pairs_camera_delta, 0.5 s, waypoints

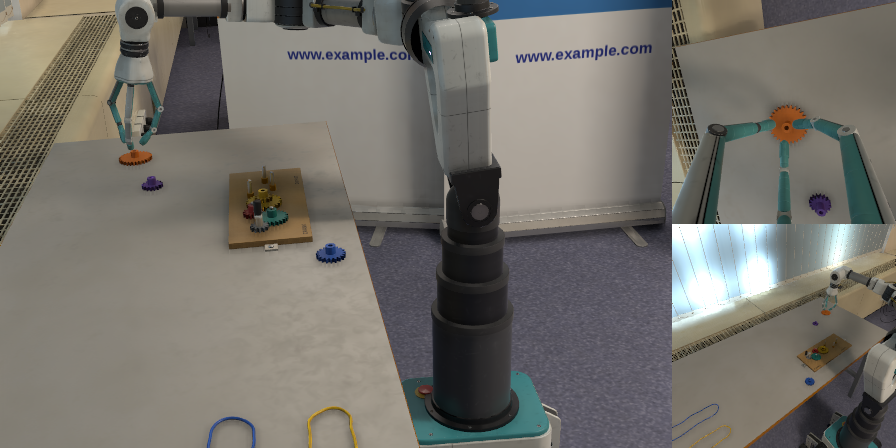R -455 -186 2050, -12 88 46, 86 32 -40, 31, tips 0 -21 200, 19 11 199, -19 11 200. Base. Camera 720, -5 -90 -42

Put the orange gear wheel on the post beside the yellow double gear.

position x=+2 y=+22 z=+9 rotation rx=-2.3 ry=+3.7 rz=-8.9 grip=+1 thumb thumb_x=+0 thumb_y=+0 thumb_z=+0 index index_x=-1 index_y=-1 index_z=-1 middle middle_x=+0 middle_y=+0 middle_z=+0 | base forward=+0 left=+0 turn_left=+0.0
